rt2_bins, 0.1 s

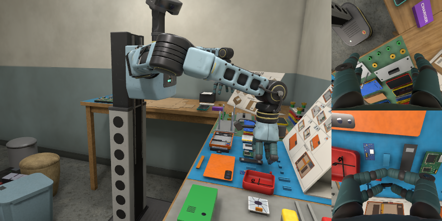R 518 -313 22, 0 0 -100, -8 100 0, 0, tips 19 -5 109, 19 8 109, -19 16 109, -19 -16 109. L 331 369 154, 0 0 -100, 50 87 0, 112, tips 19 66 131, 19 -66 131, -19 -66 131, -19 66 131. Base. Camera 448 -1014 321, -32 92 -21, 94 33 1

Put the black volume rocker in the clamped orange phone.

0 114 142 129 128 128 126 255 128 128 128 128 128 128 128 128 128 128 128 128 128 128 128 128 128 128 0 128 128 128 128 128 128 128 128 128 128 128 128 128 128 128
